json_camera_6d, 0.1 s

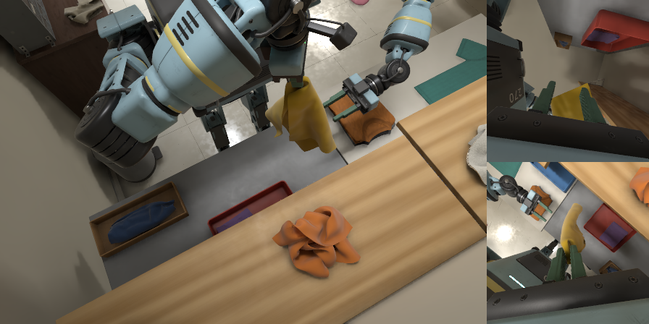R 102 -160 563, 29 28 92, -16 96 -24, 11. L 266 -153 903, -85 52 8, 46 81 -37, 45. Base. Camera 1045, -6 -37 -93
{"right": {"position": [0.102, -0.160, 0.563], "rotation": [0.945, 0.077, -0.318, -0.161, 0.956, -0.244], "gripper": 0.011}, "left": {"position": [0.266, -0.153, 0.903], "rotation": [0.255, 0.273, 0.928, 0.464, 0.807, -0.365], "gripper": 0.045}, "base": [0.000, 0.000, 0.000]}

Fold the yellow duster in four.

{"right": {"position": [0.073, -0.156, 0.589], "rotation": [0.968, 0.015, -0.249, -0.079, 0.965, -0.248], "gripper": 0.008}, "left": {"position": [0.268, -0.155, 0.903], "rotation": [0.231, 0.275, 0.933, 0.464, 0.812, -0.354], "gripper": 0.045}, "base": [0.000, 0.000, 0.000]}
